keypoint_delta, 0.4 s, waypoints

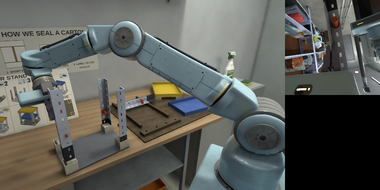R -270 257 475, 42 71 -57, 80 0 60, 2. Base. Camera 480, 0 38 93, 100 1 0

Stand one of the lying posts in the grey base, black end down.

R501503501503500501496500496 B500500500
